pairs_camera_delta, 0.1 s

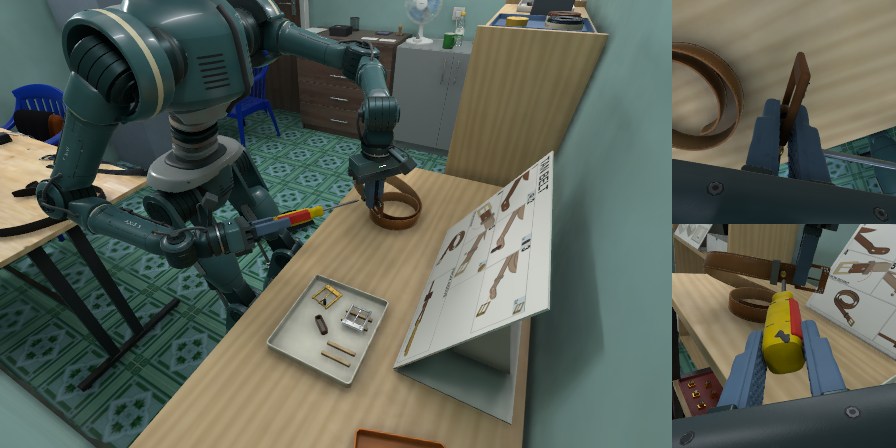R -117 -5 727, 91 -26 33, 39 19 -90, 28. L 86 -52 775, 1 76 65, -91 28 -32, 8. Base. Camera 568, -1 -78 -63

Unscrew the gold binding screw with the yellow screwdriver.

R: position x=+0 y=+0 z=+0 rotation rx=+0.1 ry=+0.1 rz=-0.1 grip=-26 | L: position x=+0 y=+0 z=+0 rotation rx=+0.1 ry=+0.0 rz=+0.0 grip=-8
